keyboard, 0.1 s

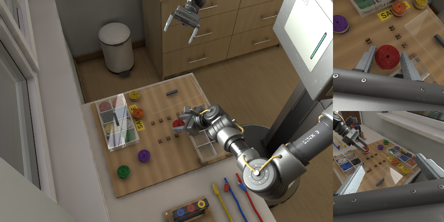R 52 840 960, -41 27 -87, -90 -30 33, 110. L 52 1015 606, -64 71 29, 41 0 91, 53. Base. Camera 1852, 0 83 55, 100 0 0

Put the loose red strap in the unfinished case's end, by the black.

L> d11 f3 w20 x10
